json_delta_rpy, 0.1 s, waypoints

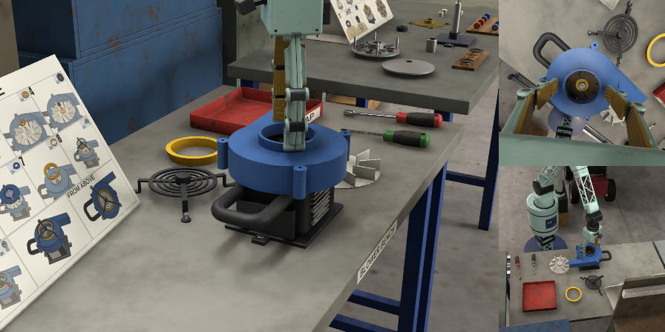R 722 -41 174, 0 0 -100, 8 -100 0, 123. Base. Camera 817 1106 603, -3 -92 -40, -100 3 0

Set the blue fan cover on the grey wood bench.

{"arm": {"position": {"x": -1.0, "y": 0.0, "z": -4.0}, "rotation": {"roll": 0.0, "pitch": -0.2, "yaw": 0.0}}, "base": {"forward": 0.2, "left": -0.3, "turn_left": 0.0}}
